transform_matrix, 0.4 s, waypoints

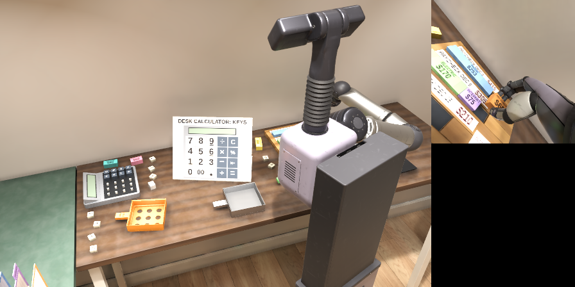R 386 -424 104, 0 1 -100, 96 -29 0, 21, tips 13 22 105, 20 57 105, 5 56 105, -9 36 47. Base. Camera -524 681 995, 68 -44 -59, -57 -82 -5
matrix: 0.290 0.957 -0.002 0.386 0.957 -0.290 0.005 -0.424 0.004 -0.004 -1.000 0.104; gripper: 0.021; thumb: 0.013 0.022 0.105; index: 0.020 0.057 0.105; middle: 0.005 0.056 0.105; ring: -0.009 0.036 0.047
base: 0.000 0.000 0.000

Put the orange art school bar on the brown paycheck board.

matrix: 0.314 0.949 -0.006 0.380 0.949 -0.314 0.000 -0.435 -0.002 -0.005 -1.000 0.062; gripper: 0.007; thumb: 0.014 0.034 0.102; index: 0.019 0.051 0.104; middle: 0.005 0.050 0.104
